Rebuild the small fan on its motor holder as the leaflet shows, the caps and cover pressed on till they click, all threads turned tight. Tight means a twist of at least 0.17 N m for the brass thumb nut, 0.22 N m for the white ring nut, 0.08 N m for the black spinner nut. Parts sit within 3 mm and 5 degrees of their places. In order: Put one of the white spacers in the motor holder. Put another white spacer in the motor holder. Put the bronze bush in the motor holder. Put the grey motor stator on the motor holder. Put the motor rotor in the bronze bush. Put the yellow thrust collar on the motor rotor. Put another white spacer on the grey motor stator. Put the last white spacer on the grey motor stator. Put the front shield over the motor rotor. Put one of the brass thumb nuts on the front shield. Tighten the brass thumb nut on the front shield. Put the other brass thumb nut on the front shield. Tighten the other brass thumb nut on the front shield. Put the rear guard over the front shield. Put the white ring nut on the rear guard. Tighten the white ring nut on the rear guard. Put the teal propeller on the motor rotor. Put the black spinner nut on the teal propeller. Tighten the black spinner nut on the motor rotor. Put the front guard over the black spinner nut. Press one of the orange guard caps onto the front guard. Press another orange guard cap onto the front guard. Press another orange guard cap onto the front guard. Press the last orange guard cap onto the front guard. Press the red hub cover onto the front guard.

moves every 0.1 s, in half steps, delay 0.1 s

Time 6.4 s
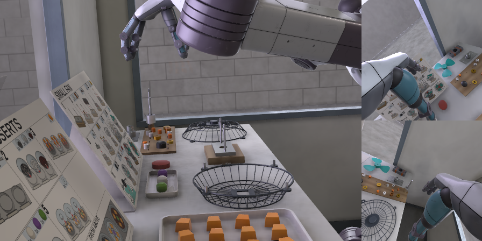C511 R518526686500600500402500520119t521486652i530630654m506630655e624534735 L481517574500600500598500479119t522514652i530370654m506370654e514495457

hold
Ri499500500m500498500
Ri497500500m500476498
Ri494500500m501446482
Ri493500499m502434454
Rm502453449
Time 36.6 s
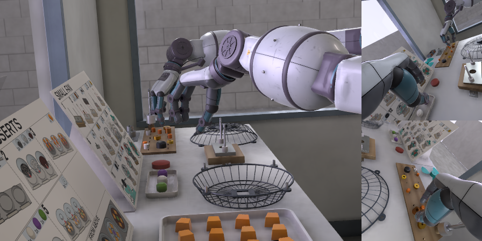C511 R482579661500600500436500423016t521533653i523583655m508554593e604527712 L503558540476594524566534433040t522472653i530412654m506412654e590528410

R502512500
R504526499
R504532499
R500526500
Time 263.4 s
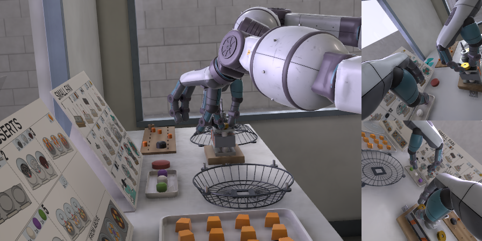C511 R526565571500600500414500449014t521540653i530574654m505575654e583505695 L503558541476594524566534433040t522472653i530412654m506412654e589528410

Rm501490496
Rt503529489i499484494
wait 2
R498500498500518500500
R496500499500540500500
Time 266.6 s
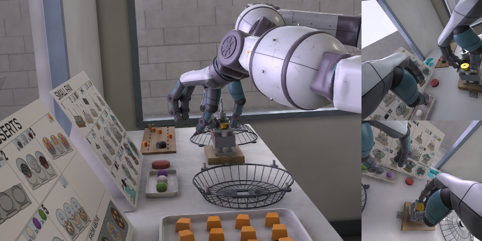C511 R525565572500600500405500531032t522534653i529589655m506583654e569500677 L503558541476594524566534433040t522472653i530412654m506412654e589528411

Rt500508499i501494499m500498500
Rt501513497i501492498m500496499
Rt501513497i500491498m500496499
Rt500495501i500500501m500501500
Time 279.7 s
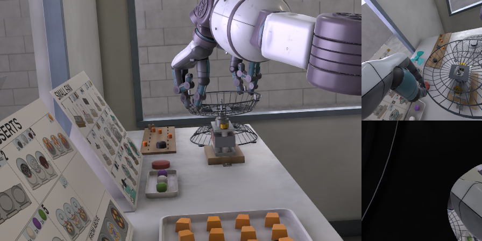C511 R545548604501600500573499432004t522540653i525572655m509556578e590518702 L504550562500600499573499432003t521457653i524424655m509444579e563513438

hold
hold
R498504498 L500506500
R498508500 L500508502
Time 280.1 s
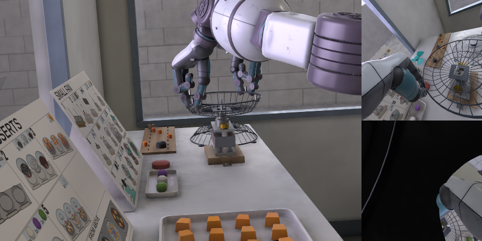C511 R545548604500600500573499432003t522540653i525572655m509556578e590518703 L504550561500600499573499432003t521457653i524424655m509444579e563513437

R498510500 L500510502
R500510500 L500510500
L500508500
hold
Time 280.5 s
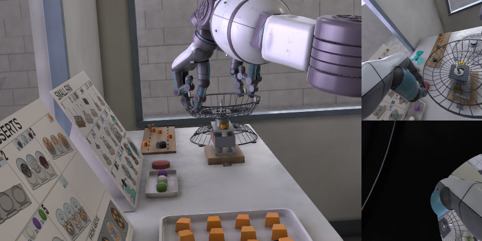C511 R545550604500600500573499432003t522540653i525572655m509556578e590519703 L504552562500600499573499432003t521457653i524424655m509444579e563514437

R500500500
hold
hold
R500508498 L502508500
R500516500e500500500 L502516500
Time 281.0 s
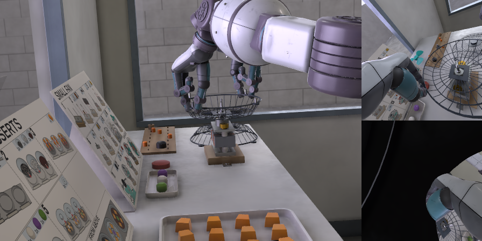C511 R545551604500600500573499432003t522540653i525572655m509556578e590519703 L504552562500600499573499431003t521457653i524424655m509444579e563514437

R500516500
R500506500 L500506502
hold
hold
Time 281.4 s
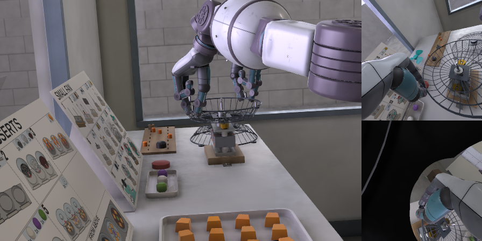C511 R545553604500600500573499432003t522540653i525572655m509556578e591519703 L504555562500600499573499431003t521457653i524424655m509444579e563515437

hold
R500502500 L500504500
R500504500502500500500t503512497 L500506500
R500506500 L500508500
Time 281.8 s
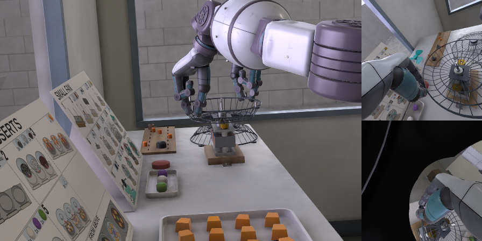C511 R545553604500600500573500432003t522540653i525572655m509556578e591520703 L504555562500600499573499431003t522457653i524424655m509444579e563516437

R500506498 L500506500
R500506500 L500506500
hold
R500500500
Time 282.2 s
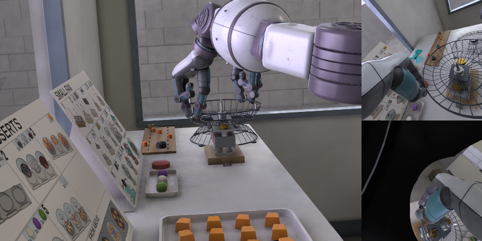C511 R545554604501600500573500432003t524540653i525572655m509556578e590520703 L504556562500600499573499431003t522457653i524424655m509444579e563516437

hold
Rt500512497
Rt500506498i501494498 Lt501494499i501505499
Rt499500500i500499500 Lt500501500i500501500
Rt500499500i500501500 Li500499500
hold
Rt500499500i500501500 Lt501500500i500499500
Ri500501500 Lt501501500i500499500
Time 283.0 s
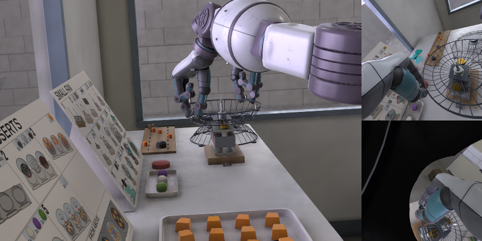C511 R545554604500600500573500432006t524538654i525574655m509556578e590520703 L504556562500600499573499431005t521459653i524422655m509444579e563516437

Rt500495500i499505500m500500501 Lt500505500i499495500m500500501
Rt499492499i498511499m500499507 Lt500511500i499491500m500499504
Rt498492500m500498509 Lt500509500i499493500m500502508
Rt498496500m500499509 Li500497500m500500507
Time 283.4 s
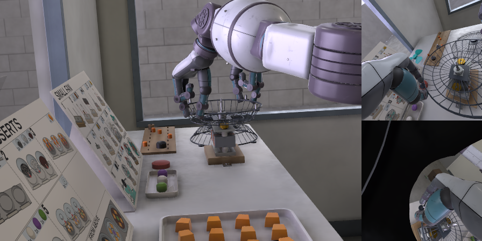C511 R545554604500600500573500432017t523531653i523583654m509554585e590520703 L504556562500600499573499431018t522468654i523415655m509445583e563516437

Rm500500506 Lm500500507
Rt499501500m500501504
R502494502m500500503 L498494498
R505484505m500500503 L495484495m499500502
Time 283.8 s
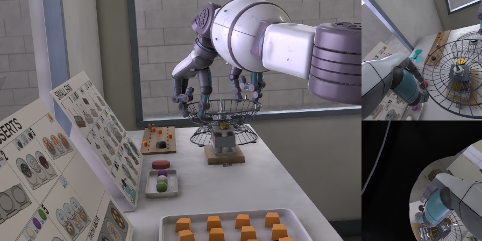C511 R545554604501600500573500432019t521530653i523585654m509554591e590520703 L504556562500600499573499431020t522469653i523414655m509445590e563516437

R505472507 L495470493e503484495
R503460504 L497460496m500500502e502478498
R502464500 L500462500m500501502e499478504
Le500488500
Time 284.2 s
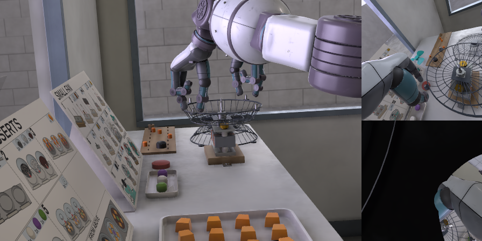C511 R546547605500600500573500432019t521531653i523585654m509554593e591517703 L503549561500600499573499431019t522469653i523414655m509445592e564513437

R500496500
hold
hold
R500500500 L500494500
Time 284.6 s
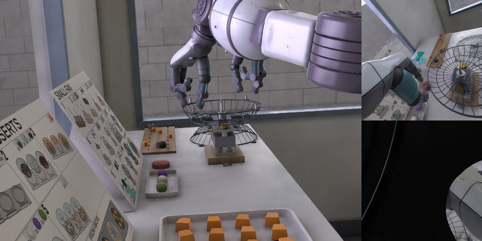C511 R546547605500600500573500432019t521531653i523585654m509554593e591517703 L503549561500600499573499431019t522469653i523414655m508446593e564512437

L500492500
hold
L498498500
hold
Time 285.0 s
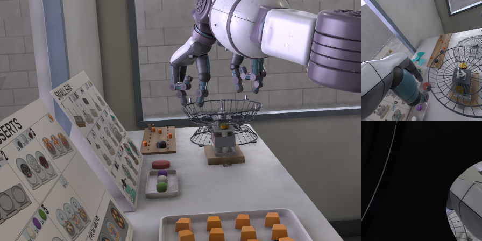C511 R546547605500600500573500432019t521531653i523585654m509554593e591517703 L503548561500600499573499431019t522469653i523414655m508446593e563512437

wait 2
Lt500501500i500498500m500500501
Lt499510502i501487502m500499511
Lt499526502i505472502m498482541
Lt500537499i505468500m497455556
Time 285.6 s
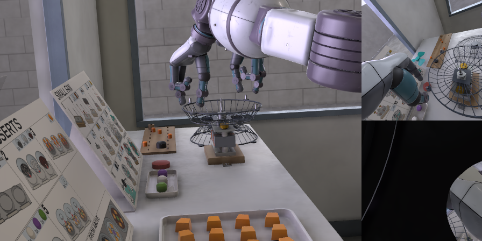C511 R546547605500600500573500432019t521531653i523585654m509554593e591517703 L503548561500600499573499431038t521480655i524400657m508444610e563512438

Lt501532497i508474498m501429545
Lt501520496i507483497m503449519
Lm503470502
Li502496499m501488499
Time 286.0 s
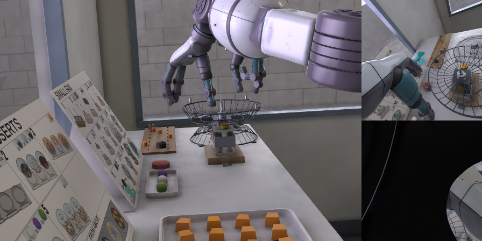C511 R546547605500600500573500432019t521531653i523585654m509554593e591517703 L503548561500600499573499431117t522512652i533372654m509377655e563512438

hold
hold
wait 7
R491478506498508502500 L503492481t500490502i500506501m500504500
R478460512496520503500 L503486461t500487502i500509501m500507500
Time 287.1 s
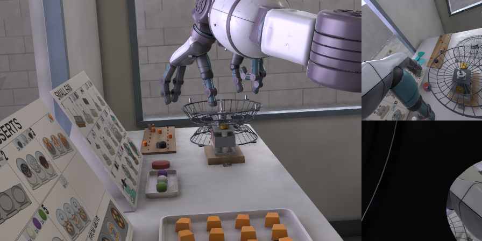C511 R546547605500600500573500432019t521531653i523585654m509554593e591517703 L503548561500600499573499431119t522513652i534370654m509370654e563512438

R459464521493540505500e530484523 L507492426500502500500t500485501i500511500m500510500
R446490530489554506500e549496536 L512508403500504500500t500488500i500510500m500511500
R437508537487562506500e558506541 L515520388500504500500t499489500i500510500m500511500
R438512539485564507500e562514542 L513522388500504500500t500490500i500510500m500511500
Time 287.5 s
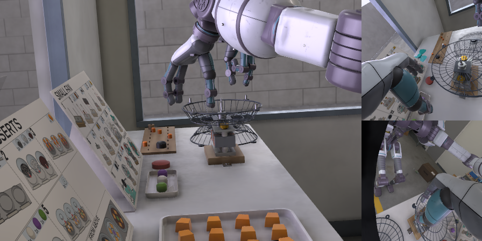C511 R539541608497600497555499417019t521531653i523585654m509554593e596515707 L504547548500600499572500431094t522497653i533383655m509381654e571513428

R436512540483564507500e562514540 L513522388t500489500i500510500m500510500
R436512540483564505500e561514536 L513520388500502498500t500489500i500510500m500511500e579514428
R435510538480564503500e558510533 L515518388500504498500t500491500i500511500m500511500e582508433
R437512537480564503500 L515518388t500498500i500505500m500511500e584506437
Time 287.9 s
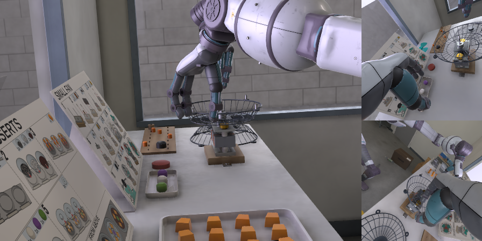C511 R524544616491599488510489401019t521531653i523585654m509554593e609518716 L508551523499600499570500429065t521482653i533398655m509396654e590516409

R438516539480564501500 L515522386500504498500t500499500i500505500m500505500e580512446
R436512540478564502500 L513518388t500503500i500501500m501500500e581508450
R437512537478562500500 L513522388500504498500t500498500i500503500m500501500e578508456
R441512535478558500500 L513520388t499500500i500501500e576506460
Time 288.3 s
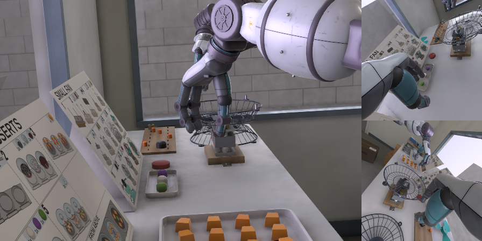C511 R512545622485597480472477407019t521531653i523585654m509554593e616519719 L511555503500600500568500427057t522481653i533403655m509403654e603518401

R450510529482548499500 L513520386500502500500t500499500m500501500e577502464
R463510523486536498500 L513520388500502500500t500495500i500503500m500502500
R480504512492520499500 L513520388500504500500t500499500i500501500m500501500
L513520388500504498500t500497500i500502500m500502500
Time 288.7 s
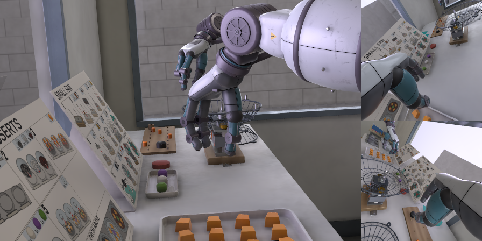C511 R502547628480594473442467426019t521531653i523585654m509554593e621520722 L514559478499600500567500426052t521478653i533406655m509405654e623519392

R500502500500502502500 L513520388t500501500i500499500m500501500
R500502500 L513520386500502498500
L515520388500504500500
L515520388m500499500
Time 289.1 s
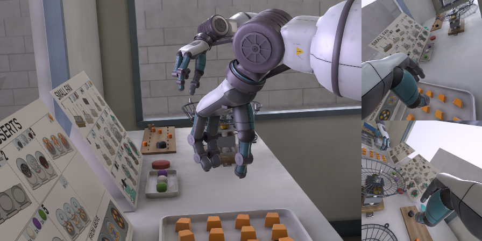C511 R501548628479594473440466427019t521531653i523585654m509554593e622520722 L516563458500600500565500424052t521478653i533406655m509406654e632519389

L513520388500504500500
L513520388i500501500
L513520388498502498500
L513520388498502498500
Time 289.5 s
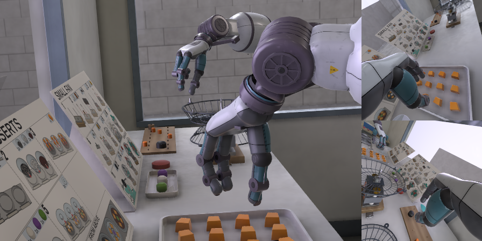C511 R501548628479594473441466427019t521531653i523585654m509554593e622520722 L520567433500600501563501422053t521479653i533406655m509405654e644518386

L513520388498504500500
L513522390500504500500
L513534400
L510548417500502498500
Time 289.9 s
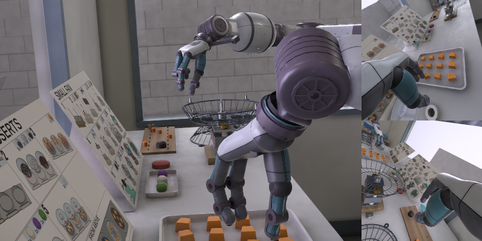C511 R501548628479594473441466427019t521531653i523585654m509554593e622520722 L522571414499600500561501421052t521479653i533406655m509405654e647518386

L505558448
L502556477
L501536494
hold
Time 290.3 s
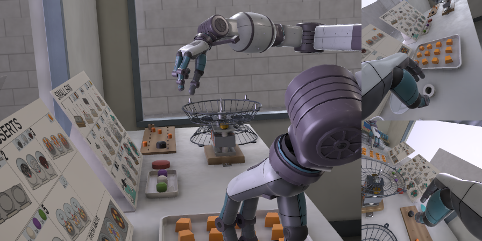C511 R501548628479594474441466427019t521531653i523585654m509554593e622520722 L524582402500600501560500420052t521479653i533406655m509405654e647519386

hold
hold
hold
R500500500 L503514504
